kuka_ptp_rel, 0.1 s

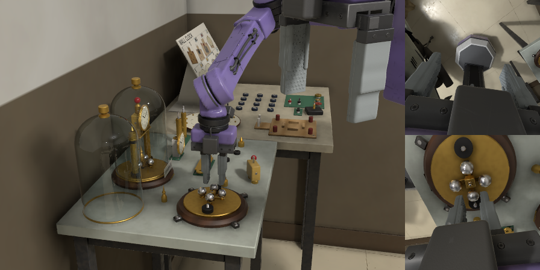R joints 83 80 70 115 -81 -79 9, 406 -363 69, 0 0 -100, 78 -63 0, 25. L joints 142 19 46 81 -8 -100 70, 531 125 414, 0 0 -100, 0 -100 0, 94. Torso joints 817. Base. Camera 836 473 551, -40 -84 -37, -90 44 -2

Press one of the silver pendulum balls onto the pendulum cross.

R: PTP_REL {A1 0.02, A2 0.03, A3 -0.01, A4 0.05, A5 -0.02, A6 -0.01, A7 0.03}
L: PTP_REL {A1 0.05, A2 0.04, A3 0.00, A4 0.07, A5 -0.01, A6 0.02, A7 0.01}
